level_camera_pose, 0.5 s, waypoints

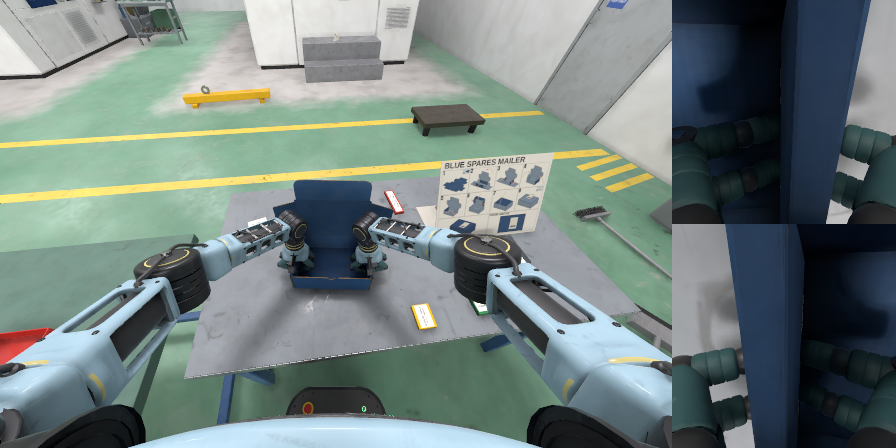R 119 701 386, 14 99 -5, -99 15 2, 4, tips 19 -4 105, 19 15 105, -19 16 109, -19 -4 104. L -133 704 395, -4 100 -4, -100 -4 2, 4, tips 19 13 107, 19 -7 108, -19 -7 108, -19 12 108. Base. Head 0 50. Camera 706, 0 76 65, 100 0 0
R530675347514599495401515502004t500500500i500500500m500500500r500500500 L467676349496600496400496502004t500500500i500500500m500500500r500500500 B500500500 E500500

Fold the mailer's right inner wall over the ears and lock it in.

R530678346514599493401514502010t500496500i500504500m500504500r500496500 L466678348495600493400495502000t500494495i500511490m500511490r500490492 B499500500 E502500
